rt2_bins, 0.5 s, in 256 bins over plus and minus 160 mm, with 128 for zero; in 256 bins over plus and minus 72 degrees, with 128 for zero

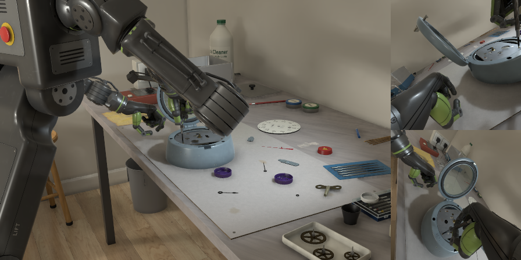R 369 -140 118, 10 -3 -99, 95 31 8, 0, tips 17 36 106, 19 53 109, 6 45 63, -10 43 55, -22 42 50. L 449 52 26, 16 -33 -93, -83 46 -31, 3, tips 17 -34 107, 18 -60 107, 6 -43 74, -10 -40 66, -21 -39 59. Base. Camera -620 -997 554, 73 60 -33, 62 -78 -4

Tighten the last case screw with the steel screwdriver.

0 126 128 128 127 128 73 254 128 128 128 128 128 128 128 128 128 128 128 128 128 128 128 128 129 128 128 128 128 247 128 128 128 128 128 128 128 128 128 128 128 128 128 128 128 128 128 128
